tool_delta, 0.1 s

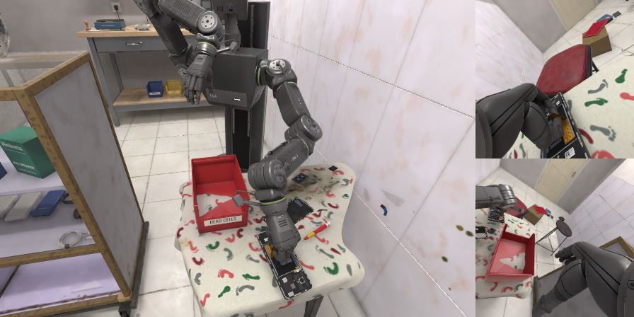R -105 248 717, 0 100 0, -39 0 -92, 81, tips 13 -10 103, 18 89 104, 3 90 105, -11 90 102, -24 88 86. L 95 517 340, 0 100 0, -40 0 92, 0, tips 14 -29 91, 17 -37 89, 6 -38 53, -8 -35 48, -18 -35 43. Camera 1127, 0 56 83, 100 0 0

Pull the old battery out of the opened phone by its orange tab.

R500500500500500500500 L501493468500500500500t505473477i506521476m500500500r499499499l500500500
